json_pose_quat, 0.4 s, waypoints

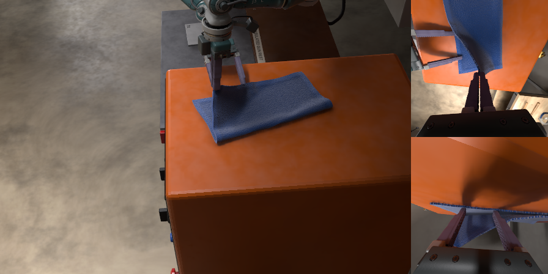R 368 196 1236, 43 70 -56, -85 52 0, 64. L 455 222 1338, 9 0 -100, 50 86 4, 2. Camera 1144 866 2166, -48 -48 -73, -67 74 -5
{"right": {"position": [0.368, 0.196, 1.236], "rotation": [0.409, -0.432, 0.771, 0.227], "gripper": 0.064}, "left": {"position": [0.455, 0.222, 1.338], "rotation": [0.043, 0.260, 0.965, 0.010], "gripper": 0.002}}

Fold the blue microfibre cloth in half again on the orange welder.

{"right": {"position": [0.367, 0.195, 1.233], "rotation": [0.405, -0.432, 0.774, 0.225]}, "left": {"position": [0.453, 0.217, 1.336], "rotation": [0.044, 0.260, 0.965, 0.009], "gripper": 0.000}}
